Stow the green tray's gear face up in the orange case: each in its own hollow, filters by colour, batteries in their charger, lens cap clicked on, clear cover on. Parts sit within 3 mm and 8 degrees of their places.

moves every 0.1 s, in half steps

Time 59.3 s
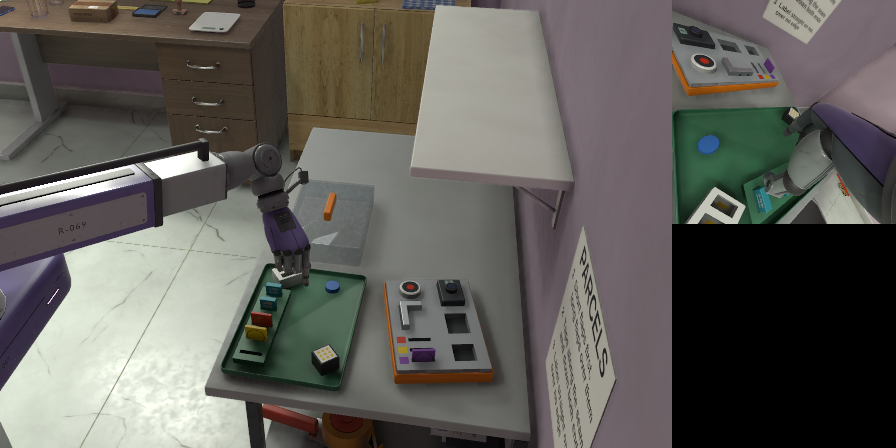C537 R479725513500600499548499412037t515509622i516586623m506536587r492532578l482532570e443670517

R467540600501506502500
R472538585
R476538565502502499500
R485536540
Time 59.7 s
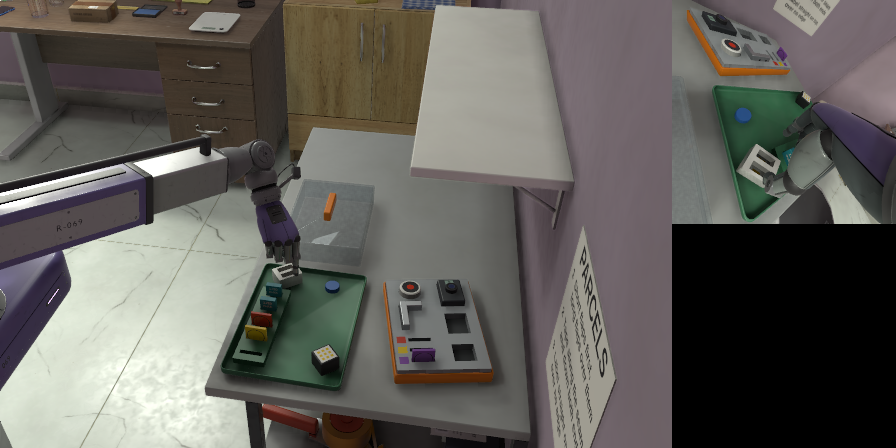C537 R474732528500600499545499411037t515509622i516586623m506536587r492532578l482532570e440677533

R493532518
R498520505501500502500
hold
hold
hold
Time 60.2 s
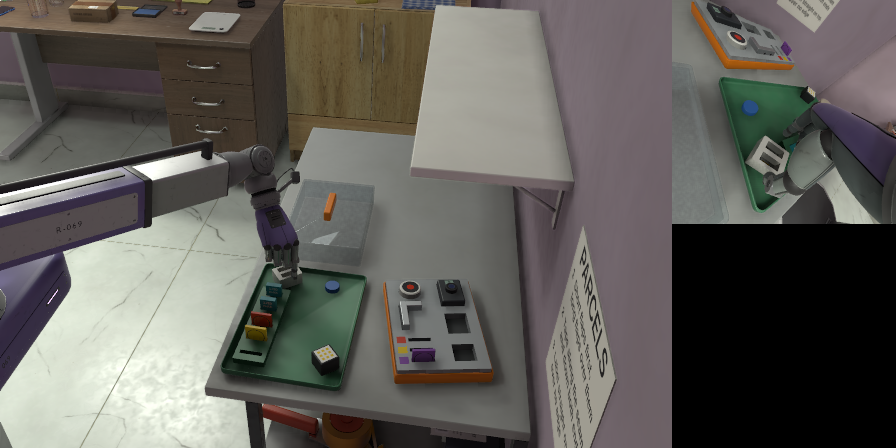C537 R473737531500600500545500411037t515509622i516586623m506536587r492532578l482532570e440681536

R499510498t499504500i499496500
R500524500t499505500i499494500
R500528500t500505500
R499522498t500502500i500495500
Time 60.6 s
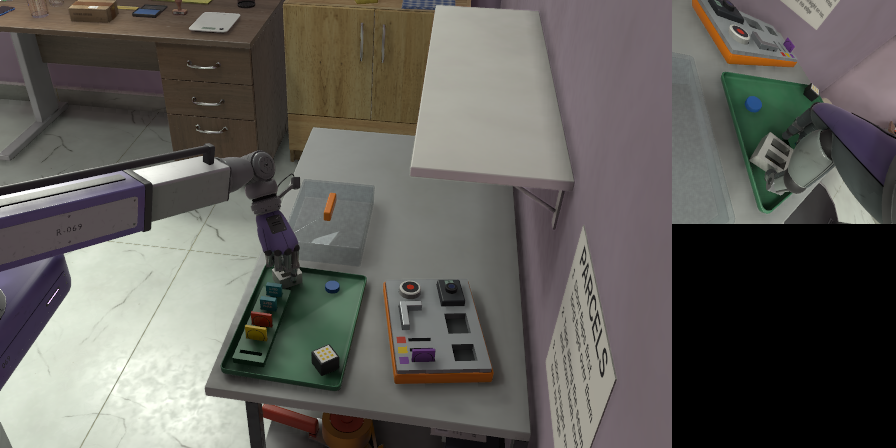C537 R473741531500600500545500411029t515514622i515580623m506536587r492532578l482532570e440684536

R499512498i500493500
Rt500501500i500494500
Rt500502500i500495500
Rt500504500i500496500
Ri500496500
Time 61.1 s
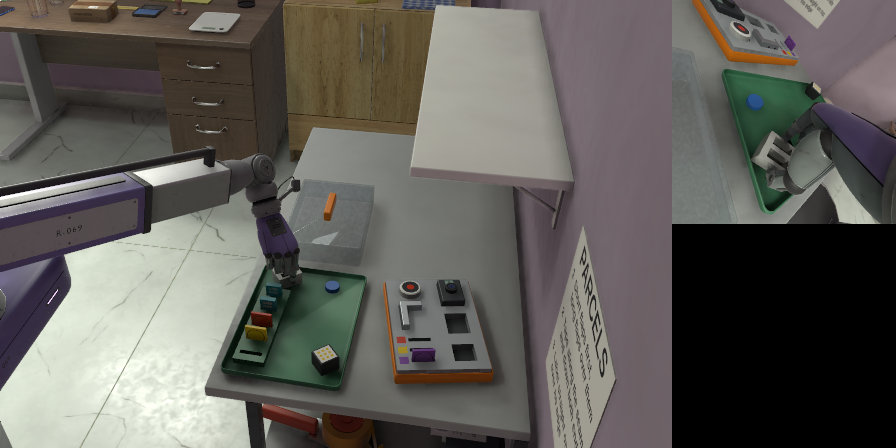C537 R473742531500600500545500411024t515516622i515573623m506536587r492532578l482532570e440686536

Rt500504500i500496500
hold
Rt501510498i501490499m500499497r500499496l501500498
Rt501517496i502483497m500498496l501499496
Rt502518495i503482496m500498496r500499496
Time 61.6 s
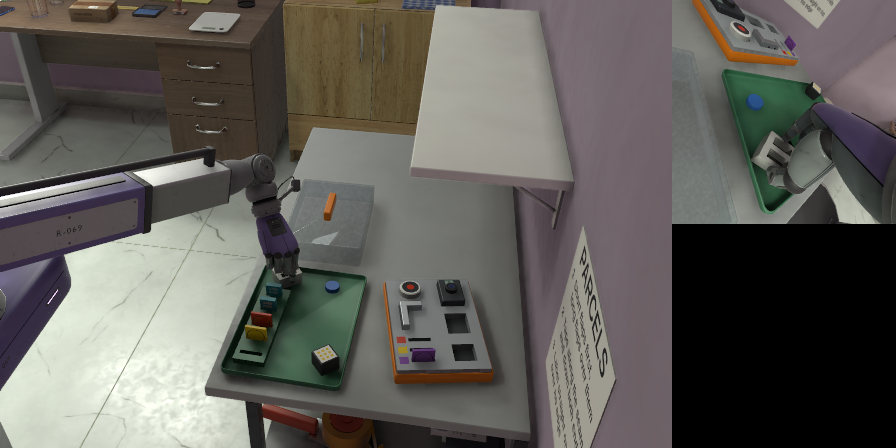C537 R473742531500600500545500411020t515518622i515571623m506535584r492531576l483532567e440686536

Rt502520495i503479496m500498496r500499496l501499496
Rm500498496r500499496l501499496
Rm500499496r500499496
Rm500499496r500499496l501500496
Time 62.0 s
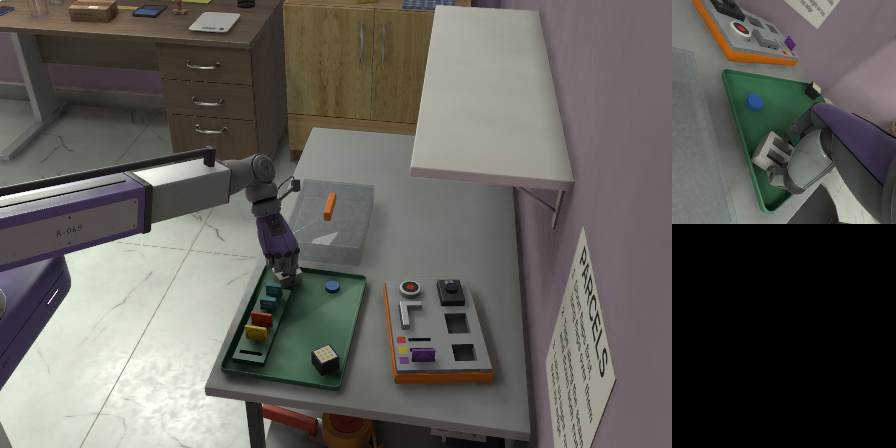C537 R473742531500600500545500411019t515518622i516570623m507533579r492530572l483530563e440686536

Rm500499496r500499496l501500496
R503486497500498500500m500499496r500499496
R510464493500492500500m500499496r500499496l500500497
R529452483500484500500m500499496r500499496
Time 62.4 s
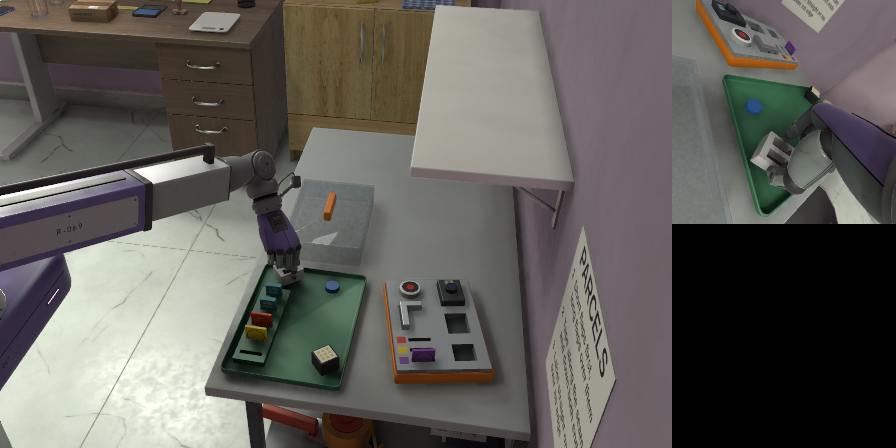C537 R474739530500600500547500412018t515518622i516570623m507532575r492529568l484530559e441684535

R559454470502474499500
R584466458502468499500m500500497r500500497l500501499
R599476452500464500500
R603484450499462498500
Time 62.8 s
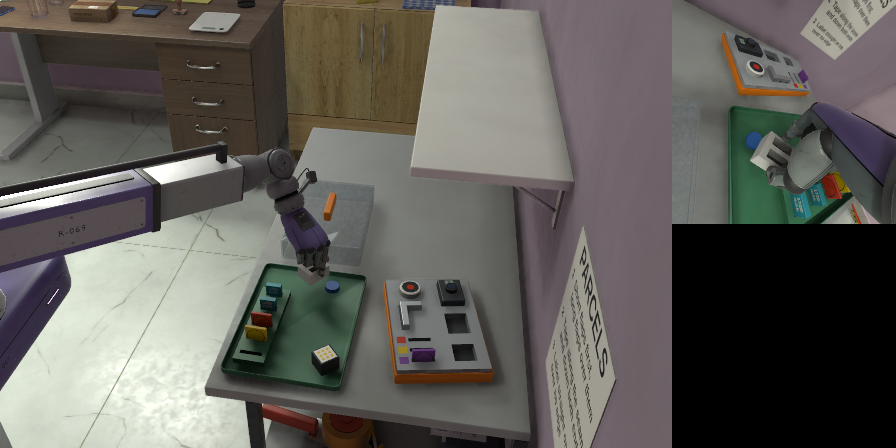C537 R491732522499600500566501425018t515518622i516570623m507532571r492528565l483531557e449677526

R606486449499460498500m500501498r500501498l501500500
R606486447501460497500
R606488447501462497500
R606488447501462497500
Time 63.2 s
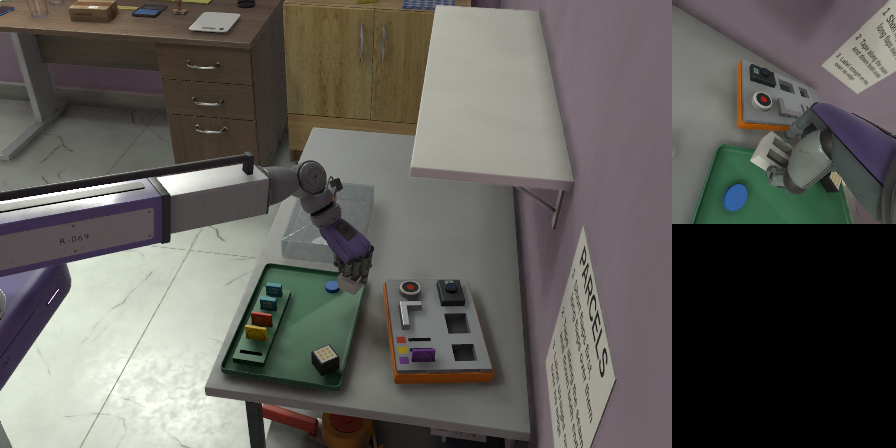C537 R512730513499600500583501445018t515518622i516570623m507533570r492529564l483531556e464676513

R605488450499462498500
R606488447499462498500
R606488447502462499500
R607486446502460499500
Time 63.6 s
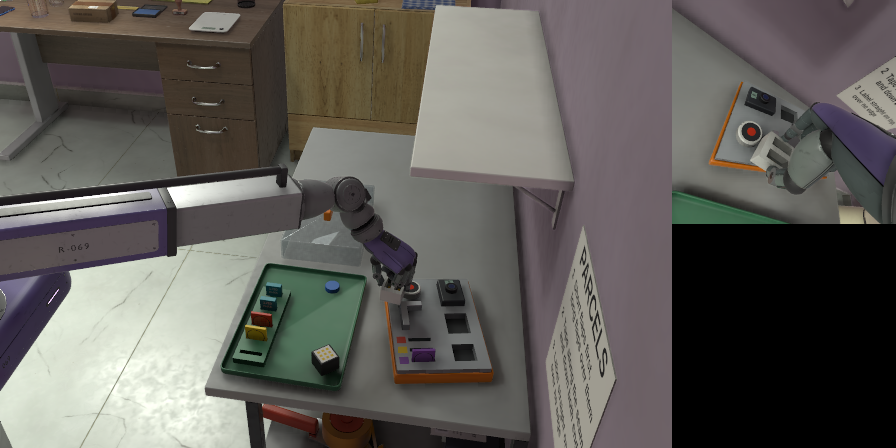C537 R533728503499600500595501468018t515518622i516570623m507533570r492529564l483531556e480674500

R606486449501460497500
R605488450501462497500
R601492451501464497500
R590502456502470499500
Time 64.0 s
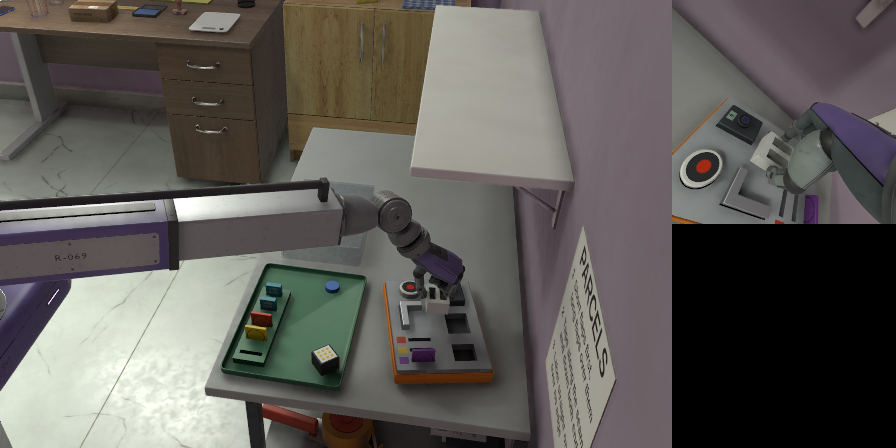C537 R553726493499600500600501493018t515518622i516570623m507533570r492529564l483531556e499673486

R570518465502480499500
R548528475501488497500
R522532486
R507524495
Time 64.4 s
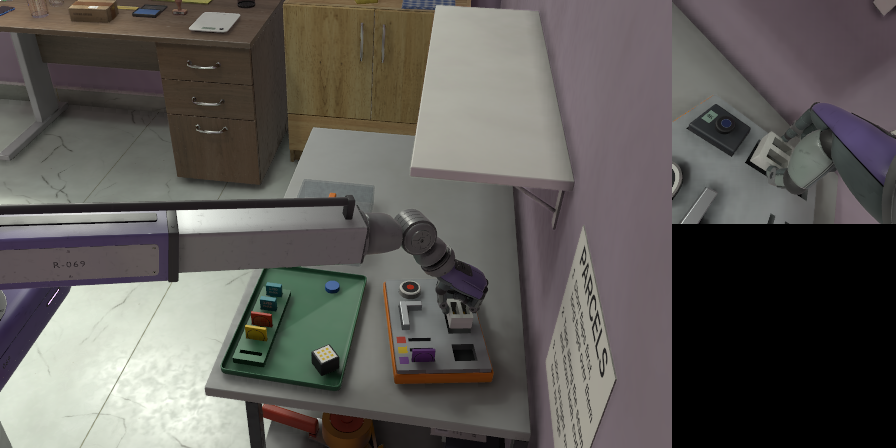C537 R561732489500600500600500500018t515518622i516570623m507533570r492529564l483531556e509677479

hold
R497502499
hold
hold
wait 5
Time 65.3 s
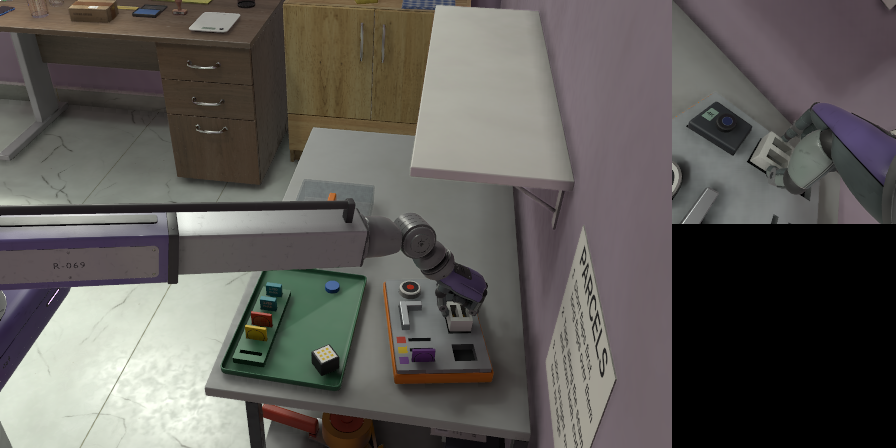C537 R561733489500600500600500500018t515518622i516570623m507533570r492529564l483531556e509679479

R497494499
hold
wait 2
R497498499
R497500499
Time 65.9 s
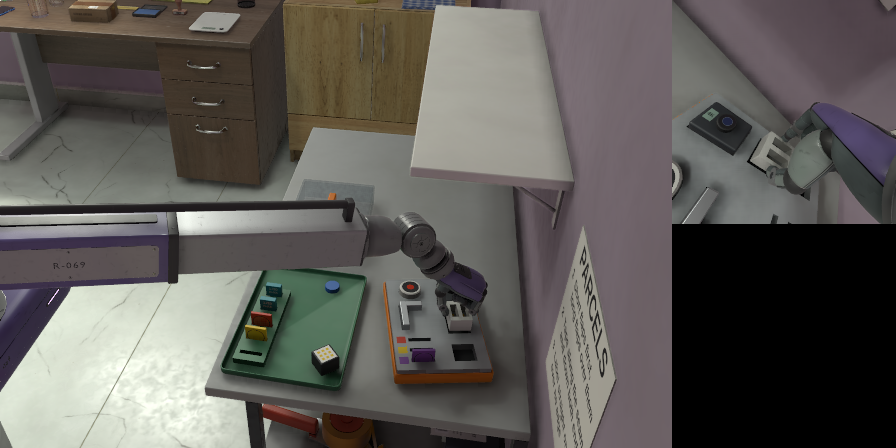C537 R561733489500600500600500500018t515518622i516570623m507533570r492529564l483531556e509679479

R497504499
R499506498t503520496
R499508498
R497510499
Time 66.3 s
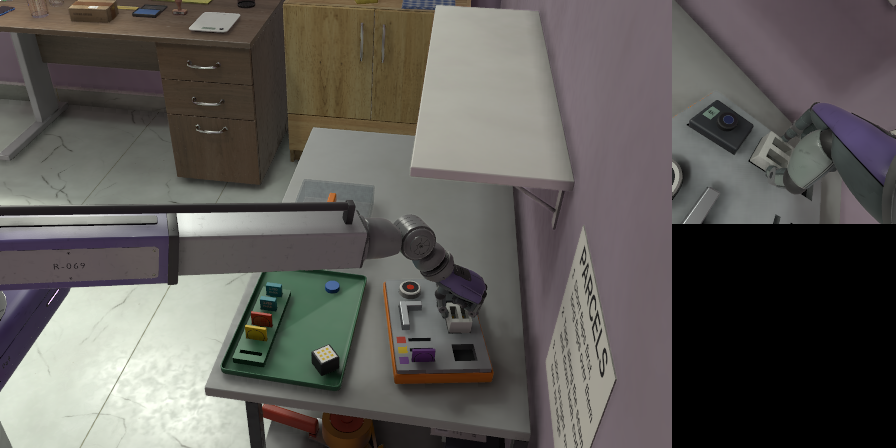C537 R561735489500600500600500500018t516518622i516570623m507533570r492529564l483531556e509680479

R497510499
R497508499
R499508498
R499508498
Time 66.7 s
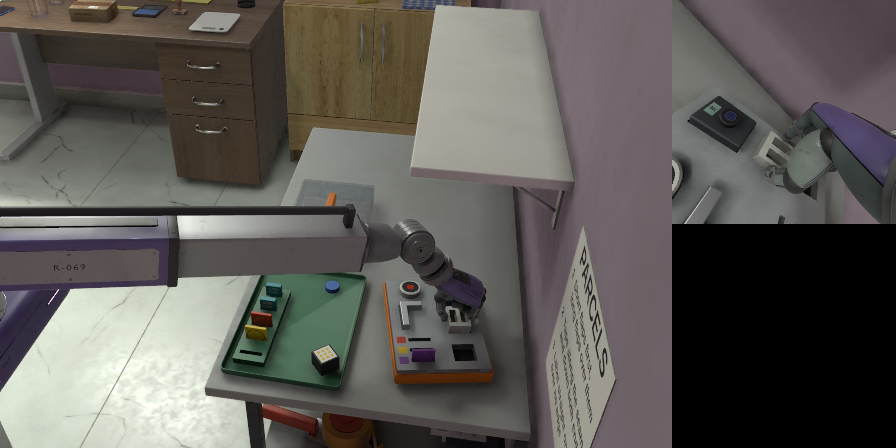C537 R561737489500600500600500500018t516518622i516570623m507533570r492529564l483531556e509682479

R497508499
R497504499
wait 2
Rt501513498i501487498
R499496498t500503500i500497500r500500499
Rt500499500i500501500r500500501
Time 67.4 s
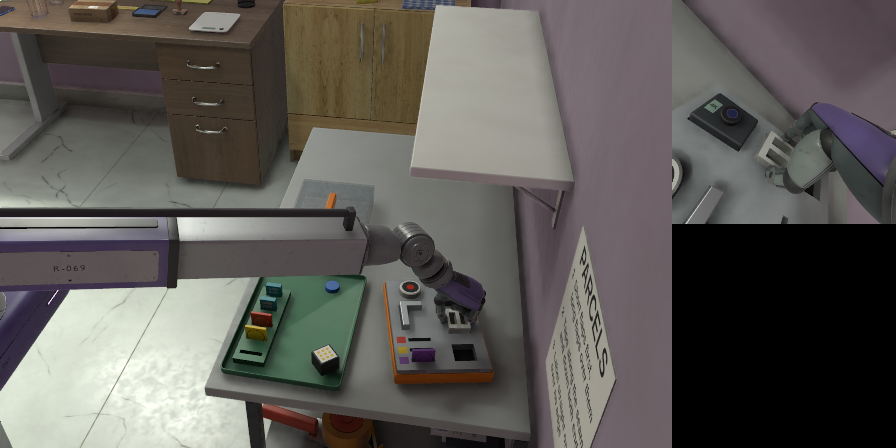C537 R561738489500600500600500500019t516518622i516570623m507533570r492529564l483531556e509684479

Rr499500500
Ri500501500r500500499
Rt500499500r500500499
Rt500497500i500504500
R497494499t500493499i500510499m500500505r500500503l500500505
R497480499500498500500t500492499i500512499m500501505r499501507
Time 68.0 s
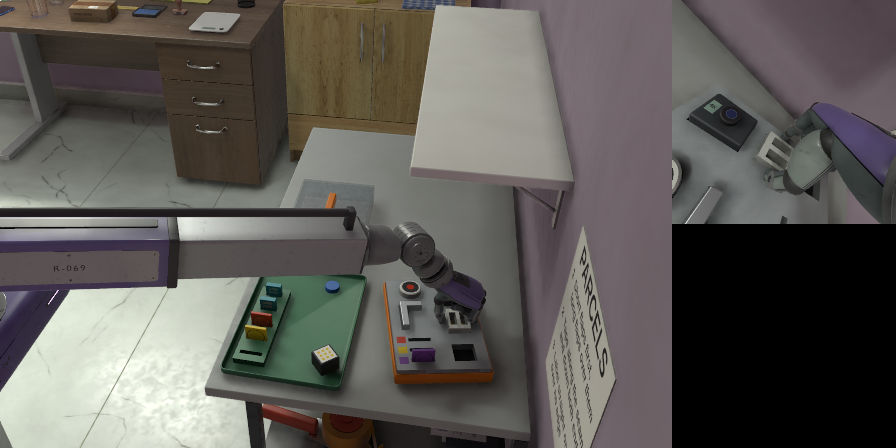C537 R561738489500600500600500500029t516512622i516578623m507533572r493529566l483531558e509683479

R492462497500496500500t499494500m500502511r499501505l499500510
R472454491500490500500t499498500r499500503l499500505
R444456483500486500500t499501500m500503509r500501503l500500506
R417470475500480500500t500502500m499502507r500501503l500500505
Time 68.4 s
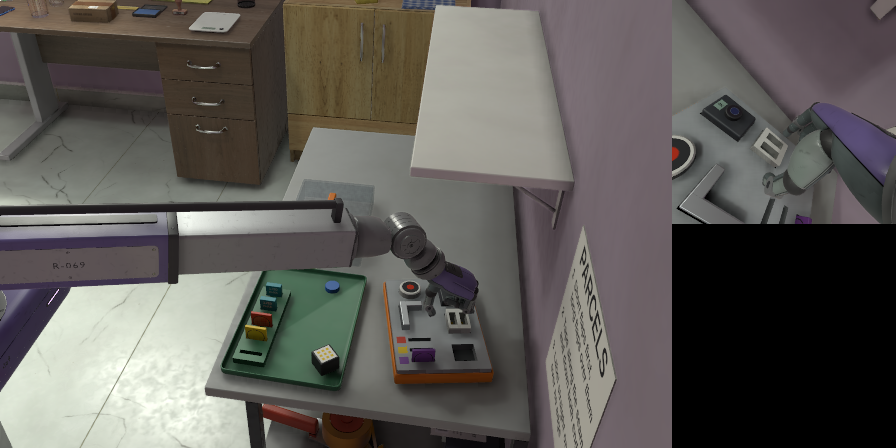C537 R555730487500600500600500507036t515508622i515585622m507535583r492530573l482531565e504677476

R401484469500478500500t500502500r500501503
R391494465501476502500r499501503l500501502
R386500465501474502500r499501503l501501502
R386502465501474502500
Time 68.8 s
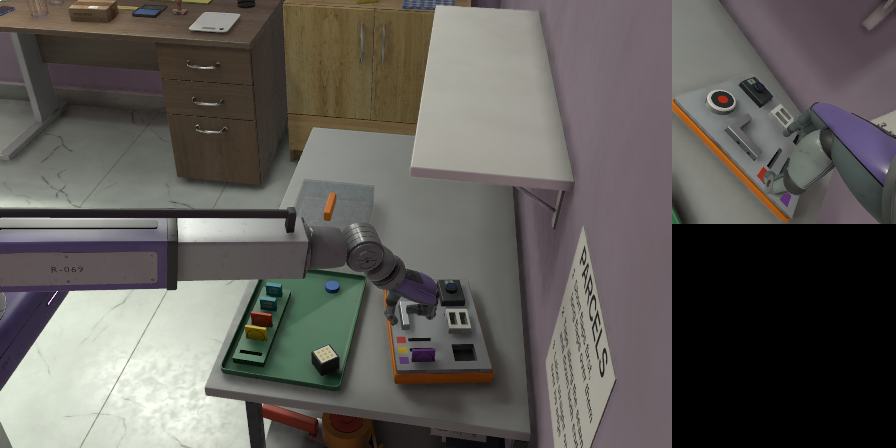C537 R536729482500600500598500522035t515510622i516585622m506536586r491531576l482531568e485675467

R386502465501474502500l500501502
R388502464501476502500
R389502466500476500500
R391502467500476500500
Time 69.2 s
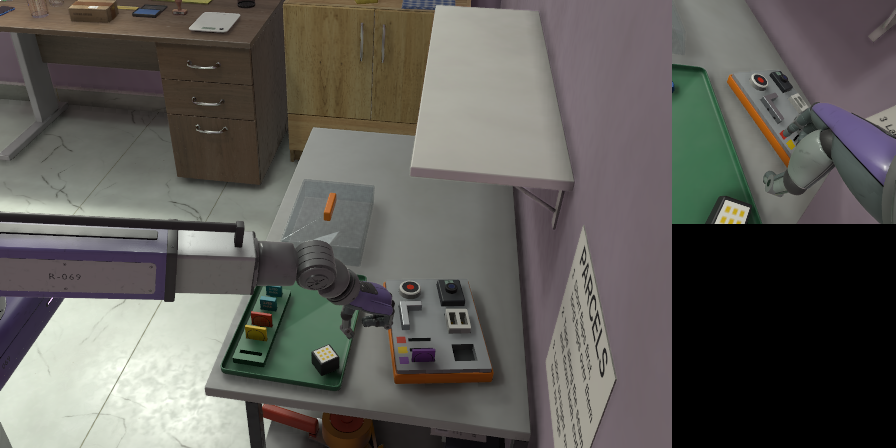C537 R512730475501600500592499540035t515510622i516585622m506536586r491532578l481532570e466675457

R397504469501476502500
R411510471499482503500
R430516476499490503500
R456522484
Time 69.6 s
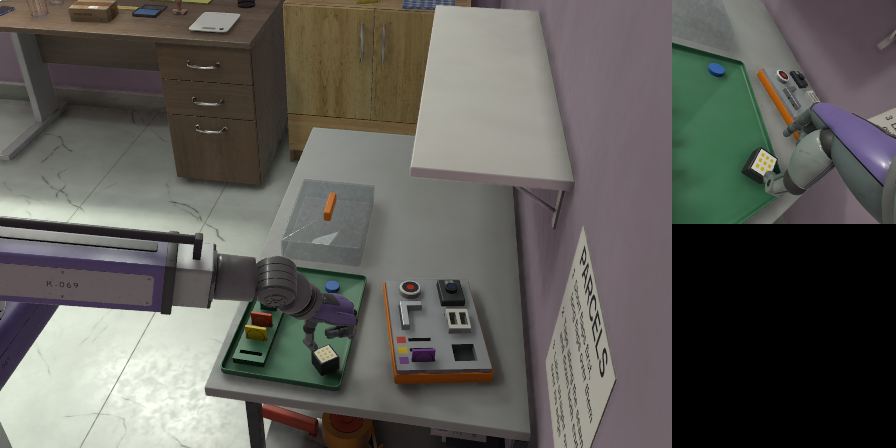C537 R497732470500600500587500549035t515510622i516585622m506536586r491532578l481532570e450676451

R479526492
R494518496
hold
hold
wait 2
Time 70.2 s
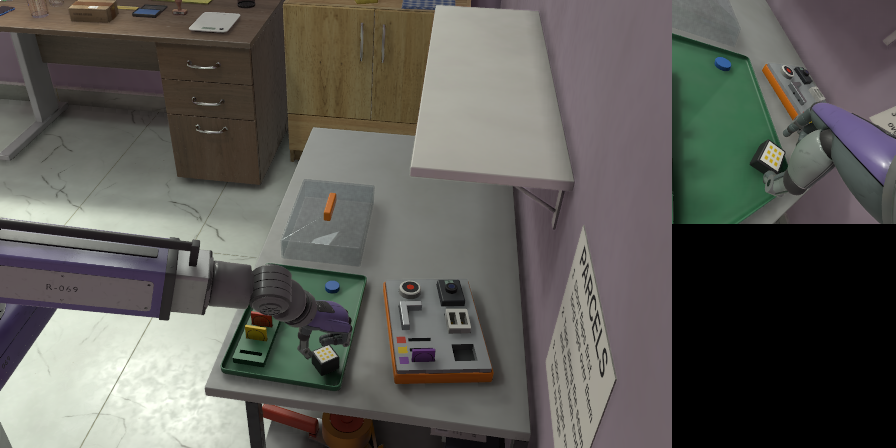C537 R494736469500600500587501549035t515510622i516585622m506536586r491532578l481532570e448679450

hold
R500500500
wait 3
R499512498t500502500i500491501
R499526498502500499500t500504500i500489501
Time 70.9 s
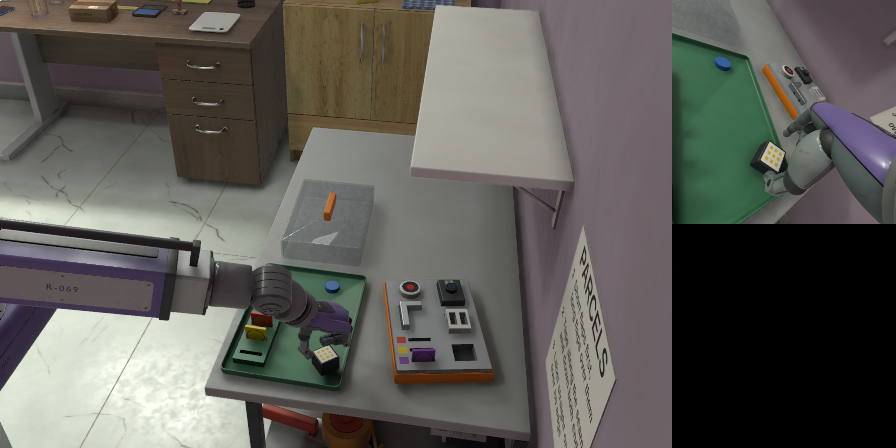C537 R495736469500600500587501549034t515510622i516584623m506536586r491532578l481532570e448680450

R499532498
R499524498i500498500
R499514498
Rt500502500i499498500
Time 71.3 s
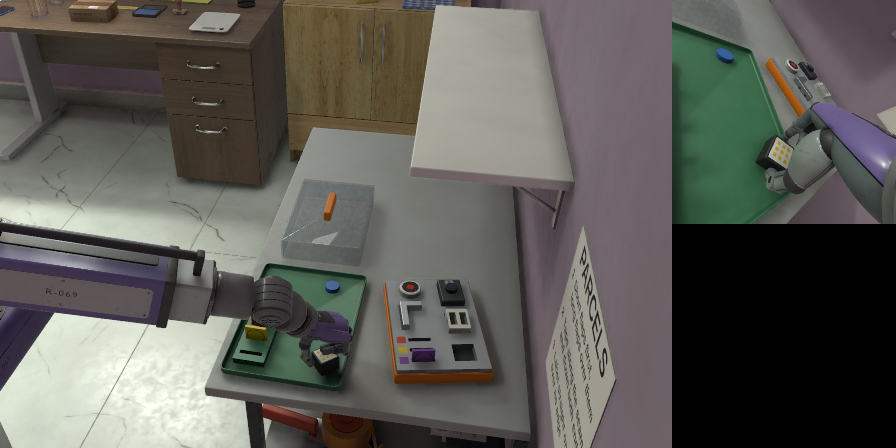C537 R495742469500600500587500549027t515514622i516576623m506536586r491532578l481532570e448684450

Rt500503500i499494500
Rt500504500i500491500
Rt500504500i501490499
Rt500499500i500496500
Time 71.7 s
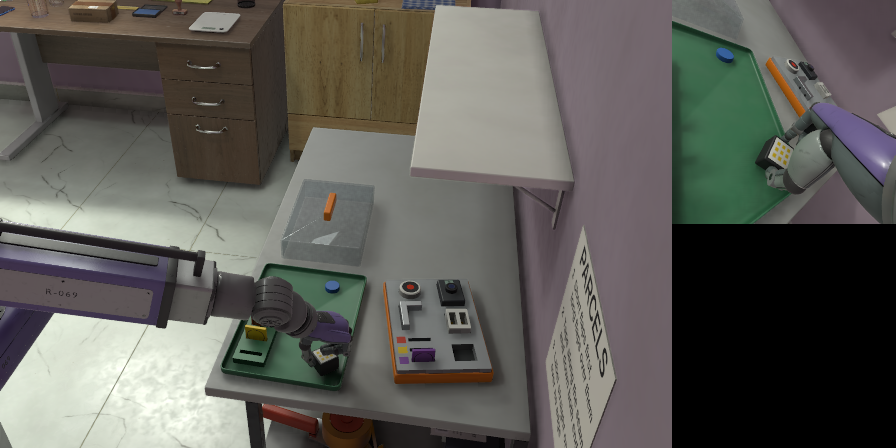C537 R495742469500600500587500549021t515516622i515569623m506536586r491532578l481532570e448684450

Rt501507499i501491499m500500499r500499499l501500500
Rt501516497i501486498m501498496r501499496l502500497
Rt502521495i503481496l502499496
Rm501498496r500499496
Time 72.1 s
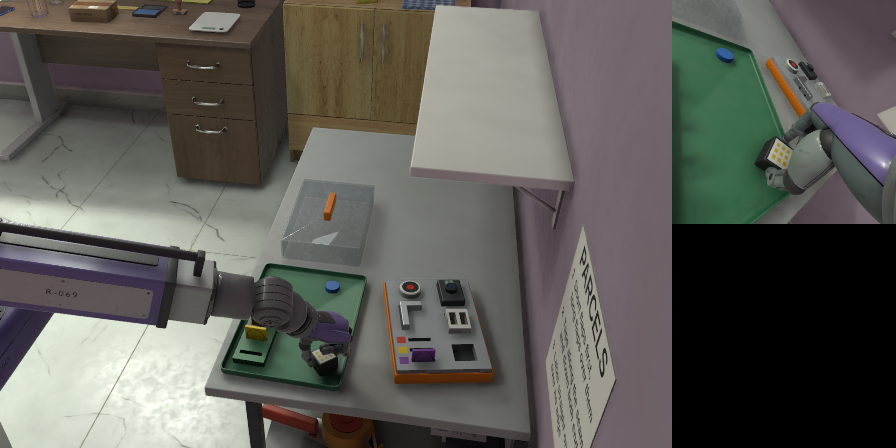C537 R495742469500600500587500549020t515516622i515567623m506535583r492531576l483531567e448684450

Rt502523495i503481496m500498496r500499496l502499496
Rt501521495i502480495m500498496r500499496l501500496
Rm500499496r500499496l501500496
Rm500499496r500499496l501500496
